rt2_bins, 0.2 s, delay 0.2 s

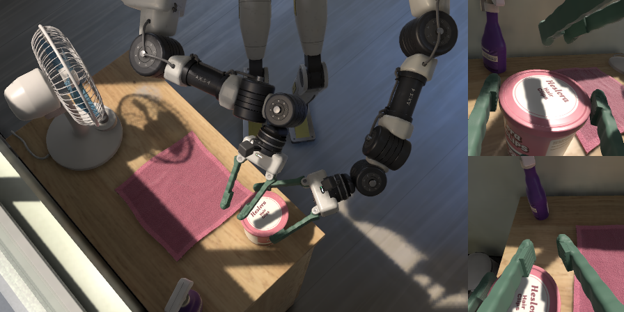R 764 -206 181, 63 -50 -60, -62 -78 0, 30. L 758 -132 117, 20 -96 -19, -98 -21 0, 117. Camera 1212 -197 1379, -43 0 -90, 7 100 -3

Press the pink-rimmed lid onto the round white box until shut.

0 127 128 128 128 128 127 194 128 128 128 128 128 128 33
